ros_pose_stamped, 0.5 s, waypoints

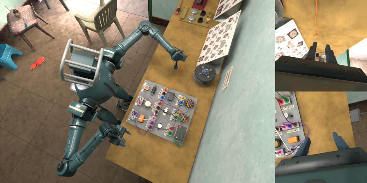R 365 -255 172, 42 -1 -91, -1 -100 1, 70. L 493 490 130, 8 59 -80, -99 14 0, 28. Base. Camera 555 -267 1231, -22 30 -93, 91 39 -9
right_pose: {position: {x: 0.3646, y: -0.2548, z: 0.1721}, orientation: {x: 0.977, y: -0.005, z: 0.215, w: 0.006}}
right_gripper: {position: 0.0703}
left_pose: {position: {x: 0.4932, y: 0.4898, z: 0.1299}, orientation: {x: -0.622, y: 0.716, z: 0.208, w: 0.239}}
left_gripper: {position: 0.0276}
base: {forward: 0.0000, left: 0.0000, turn_left: 0.000}

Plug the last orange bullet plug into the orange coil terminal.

right_pose: {position: {x: 0.3648, y: -0.2545, z: 0.1721}, orientation: {x: 0.977, y: -0.005, z: 0.215, w: 0.007}}
left_pose: {position: {x: 0.5262, y: 0.5922, z: 0.0514}, orientation: {x: -0.489, y: 0.754, z: 0.234, w: 0.371}}
